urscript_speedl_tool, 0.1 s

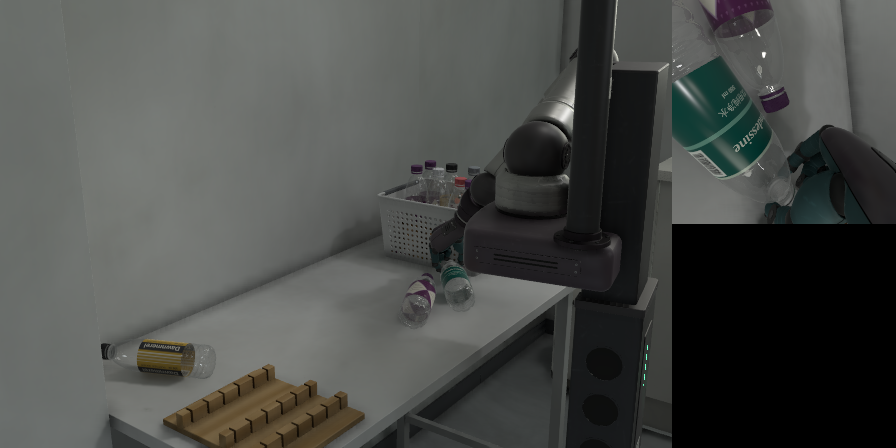R 264 665 1822, 19 89 42, -98 21 0, 14, tips 15 26 124, 15 67 126, 7 44 75, -10 40 66, -22 39 59. Base. Camera 1453, -1 29 96, 100 2 0

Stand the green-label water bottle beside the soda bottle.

speedl(in_tool([0.000, 0.000, 0.000, 0.00, 0.00, 0.00]), a=5)
rq_move(235)
set_thumb([0.001, 0.024, 0.000])
set_index([0.000, -0.017, 0.001])
set_middle([0.000, 0.000, 0.000])
set_ring([0.000, 0.000, 0.000])
set_little([0.000, 0.000, 0.000])
set_base([0.000, 0.000, 0.00])
